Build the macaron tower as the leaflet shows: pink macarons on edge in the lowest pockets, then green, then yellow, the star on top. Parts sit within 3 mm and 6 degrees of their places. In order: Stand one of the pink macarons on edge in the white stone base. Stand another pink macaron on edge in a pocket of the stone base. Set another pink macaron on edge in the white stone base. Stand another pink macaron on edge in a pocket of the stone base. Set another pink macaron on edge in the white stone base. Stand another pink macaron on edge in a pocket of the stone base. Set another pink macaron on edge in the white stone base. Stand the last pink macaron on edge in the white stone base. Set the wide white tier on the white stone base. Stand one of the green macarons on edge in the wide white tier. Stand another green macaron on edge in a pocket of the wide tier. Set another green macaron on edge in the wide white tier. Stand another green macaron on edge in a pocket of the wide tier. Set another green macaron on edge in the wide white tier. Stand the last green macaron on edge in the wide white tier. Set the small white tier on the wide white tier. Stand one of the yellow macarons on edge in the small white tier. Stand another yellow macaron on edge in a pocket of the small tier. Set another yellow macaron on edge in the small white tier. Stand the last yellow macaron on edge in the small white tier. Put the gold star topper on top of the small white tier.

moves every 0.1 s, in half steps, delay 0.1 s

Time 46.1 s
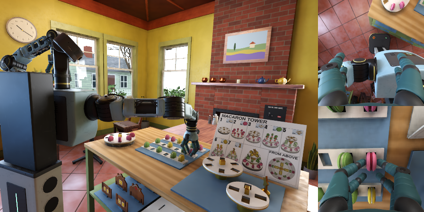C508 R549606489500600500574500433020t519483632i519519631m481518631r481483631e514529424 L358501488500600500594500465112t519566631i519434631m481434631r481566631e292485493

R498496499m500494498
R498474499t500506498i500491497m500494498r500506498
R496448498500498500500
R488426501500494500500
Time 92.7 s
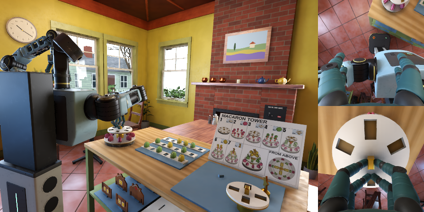C508 R426586552500600500445500416009t519487631i519513631m481506628r481494628e469520489 L357502488500600500594500465112t519566631i519434631m481434631r481566631e292485493

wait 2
Rt500506498i500490496m500496498r500504498
Rt500502500i500497499m500499500r500501500
Rt500499500i500501500m500501500r500499500
R501496498t500497500i500503500m500503500r500497500
R501496498t500495500i500505500m500505500r500495500
R501490498t500490500i500511500m500512502r500488502
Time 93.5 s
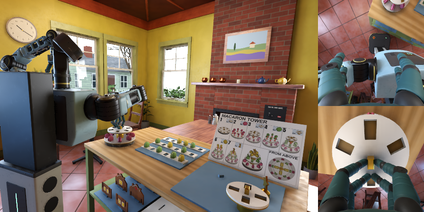C508 R426585552500600499445500416015t519484631i519515631m481509629r481491628e469520489 L357502488500600500594500465112t519566631i519434631m481434631r481566631e292485493

R502472496t500492500i500508500m500513502r500488502
R504452495t500495500m500511502r500489502
R520442486500494500500
R541444471500484500500m500504501r500496501
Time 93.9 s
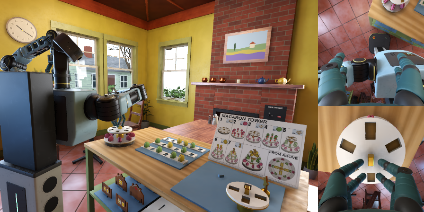C508 R427579551500600500446500416030t519477631i519523631m481521631r481479631e470517488 L357502488500600500594500465112t519566631i519434631m481434631r481566631e292485493

R572470449499460502500
R599496430499436502500m500502500r500498500e598486441
R609516420497418501500e606502430
R609526418498410499500r500499500e600510424
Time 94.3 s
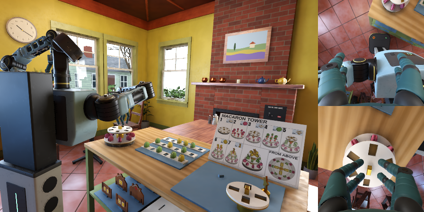C508 R441577542500600500474500403030t519477631i519523631m481523631r481477631e485514480 L357502488500600500594500465112t519566631i519434631m481434631r481566631e292485493

R603532421498406499500e589518423
R600536424498406499500
R599544426498404499500
R601550427498406499500
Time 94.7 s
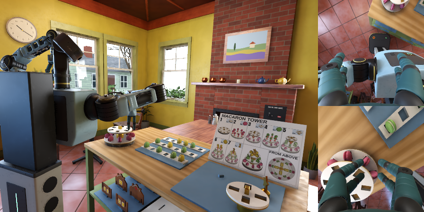C508 R458582529500600500528500404030t519477631i519523631m481524631r481476631e500518466 L357501488500600500594500465112t519566631i519434631m481434631r481566631e292485493

R602556430498412499500
R597558434498424499500
R580550446498442499500
R560538460500462500500
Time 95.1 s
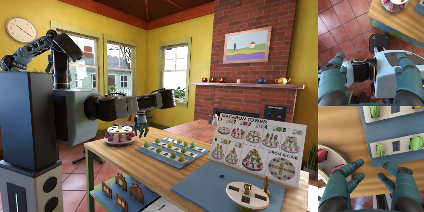C508 R474592518500600500568500426030t519477631i519523631m481524631r481476631e509523452 L358501488500600500594500465112t519566631i519434631m481434631r481566631e292485493

R533520478500480500500
R514508489
hold
hold
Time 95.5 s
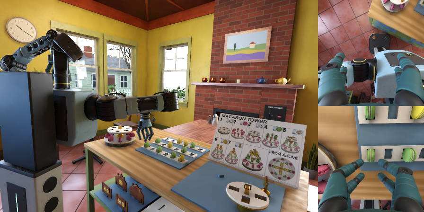C508 R479595516500600500574500433030t519477631i519523631m481524631r481476631e511525448 L358501488500600500594500465112t519566631i519434631m481434631r481566631e292485493

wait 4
R498500499
R497500501
hold
hold
hold
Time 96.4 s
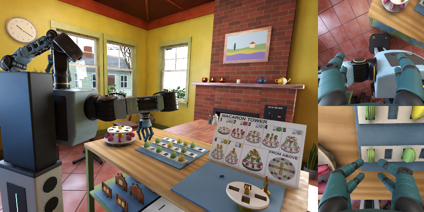C508 R478595516500600500574500433030t519477631i519523631m481524631r481476631e511525448 L358501488500600500594500465112t519566631i519434631m481434631r481566631e292485493

R497520496
R497540496
R497552496
R498550499t500506500i500495500m500495500r500505500e496512512
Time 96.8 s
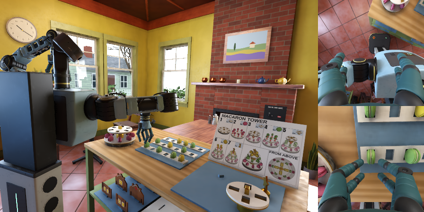C508 R478600516500600500574500433030t519477631i519523631m481524631r481476631e510527449 L358501488500600500594500465112t519566631i519434631m481434631r481566631e292485493

R498540499
R499528497t500506500r500505500
Rt500504500i500495500m500495500r500505500
Rt500503499i500497499m500497499r500503499
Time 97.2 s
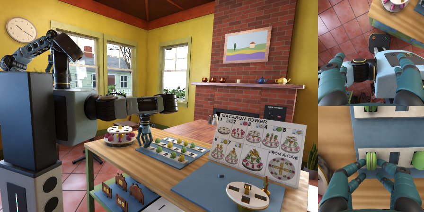C508 R478605516500600500574500433020t519483631i519519631m481519631r481482631e510528450 L358501488500600500594500465112t519566631i519434631m481434631r481566631e292485493

Rt500505498i500492498m500493498r500507498
R500496500t500505498
R500474500t500506498i500491497m500494498r500506498
R495444502500494500500
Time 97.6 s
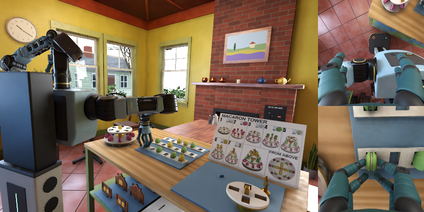C508 R478605516500600500574500433018t519484631i519518631m481513629r481488629e510528450 L358501488500600500594500465112t519566631i519434631m481434631r481566631e292485493

R478420509500472500500
R460410518500446500500
R447420525500422500500
R446434529500408500500e476470544
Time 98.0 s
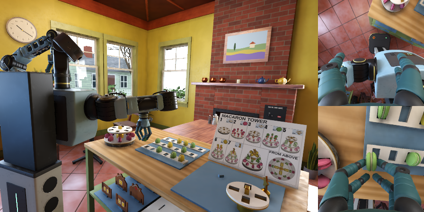C508 R473591519500600500588500453018t519484631i519518631m481511628r481490628e509523452 L358501488500600500594500465112t519566631i519434631m481434631r481566631e292485493

R449448531500400500500
R453456533500398500500
R455462533500396500500
R452466534500396500500
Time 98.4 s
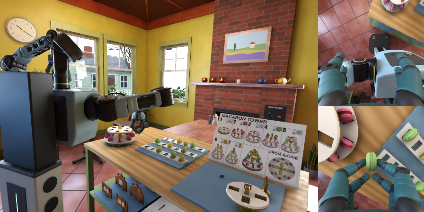C508 R465583524500600500599500510018t519484631i519518631m481511628r481490628e505520459 L358501488500600500594500465112t519566631i519434631m481434631r481566631e292485493

R449468540500396500500
R445468544500396500500
R435470551500400500500
R427476553502408501500e444494564
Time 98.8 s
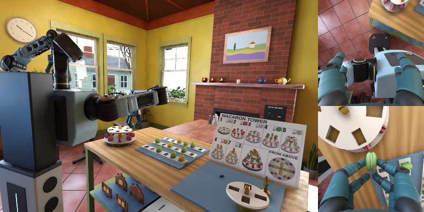C508 R456578532501600499576500565018t519484631i519518631m481511628r481490628e498519469 L358501488500600500594500465112t519566631i519434631m481434631r481566631e292485493

R437494542502436501500e453498550
R455512527502466501500e468504533
R477518511e482504518
Re495506506
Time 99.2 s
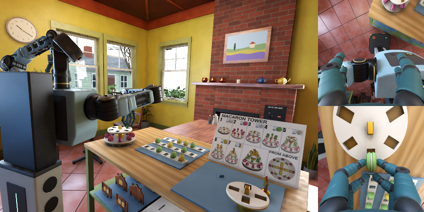C508 R447578538500600500555500584018t519484631i519518631m481511628r481490628e492519476 L357502488500600500594500465112t519566631i519434631m481434631r481566631e292485493

hold
hold
hold
hold
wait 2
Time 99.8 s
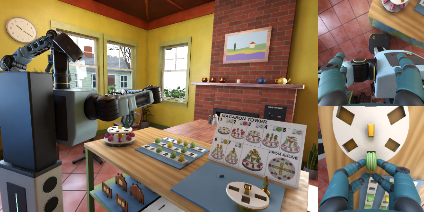C508 R447579538500600500555500584018t519484631i519518631m481511628r481490628e492519476 L357501488500600500594500465112t519566631i519434631m481434631r481566631e292485493

R504500497
hold
hold
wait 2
R500512496
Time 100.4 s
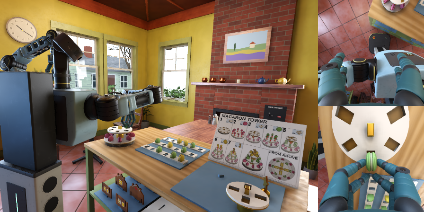C508 R447579538500600500555500584018t519484631i519518631m481511628r481490628e492519476 L357501488500600500594500465112t519566631i519434631m481434631r481566631e292485493

R500524496
R500530496
R502526496
R502518496
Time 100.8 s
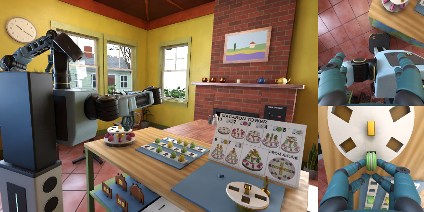C508 R447583538500600500555500584018t519484631i519518631m481511628r481490628e492521476 L357501488500600500594500465112t519566631i519434631m481434631r481566631e292485493

Rt500504499i500493498
R499504497t500501500i500498500
R499500497t500499500i500501500m500501500r500499500
R499496497t500497500i500503500m500503500r500497500
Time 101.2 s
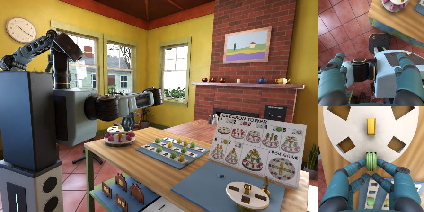C508 R447585537500600500555500584020t519483631i519519631m481511628r481490628e492522476 L357501488500600500594500465112t519566631i519434631m481434631r481566631e292485493

R499490497t500495500i500505500m500506501r500494501
R501470498t500494500i500506500m500509502r500491502
R504450497i500503500m500509502r500491502
R520438483500508500500m500507502r500492502
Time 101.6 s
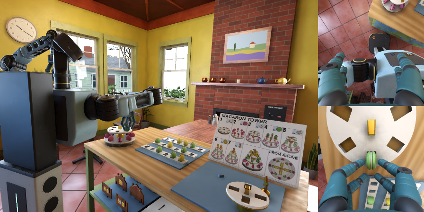C508 R448581537500600500555500584031t519477631i519524631m481518630r481482630e492520475 L357502488500600500594500465112t519566631i519434631m481434631r481566631e292485493

R541442467500520500500m500505501
R571462441500544500500
R593486423500566500500e566490412
R600510415497584501500r500499500
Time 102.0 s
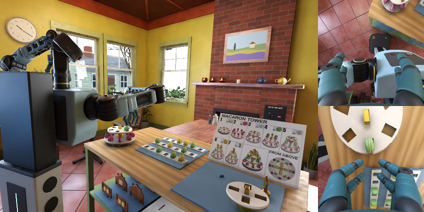C508 R457574530500600501571499571031t519476631i519524631m481523631r481477631e500517466 L357502488500600500594500465112t519566631i519434631m481434631r481566631e292485493

R594524417497592501500m500501500
R584534425497596501500
R576540431498596499500
R574542436498596499500
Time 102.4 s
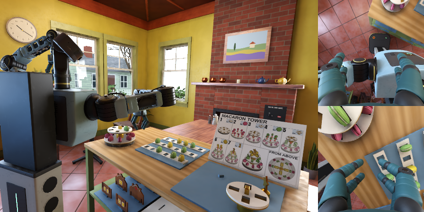C508 R472579517500600501597500524032t519476631i519524631m481523631r481477631e509520450 L358501488500600500594500465112t519566631i519434631m481434631r481566631e292485493

R573544438498596499500
R575546439498596499500
R579548439500594500500e516524421
R582548438500586500500e512524421
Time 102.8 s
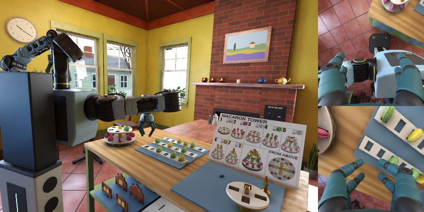C508 R485586507500600500595500469032t519476631i519524631m481523631r481477631e513525436 L358501488500600500594500465112t519566631i519434631m481434631r481566631e292485493

R581546440500576500500e507520423
R569538449498558499500
R552528463498538499500
R528516478498520499500
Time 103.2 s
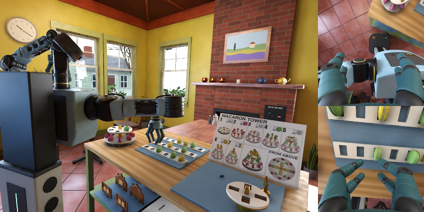C508 R498593498499600500577501436032t519476631i519524631m481523631r481477631e514528424 L358501488500600500594500465112t519566631i519434631m481434631r481566631e292485493

hold
R502502496
R499498497501500498500
hold
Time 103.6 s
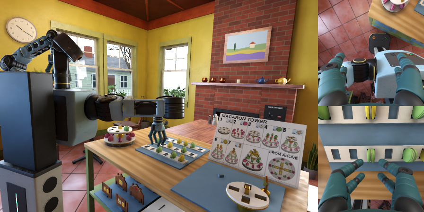C508 R499595497500600500574500433032t519476631i519524631m481523631r481477631e514528423 L358501488500600500594500465112t519566631i519434631m481434631r481566631e292485493

R498498499
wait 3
R497498501
hold
hold
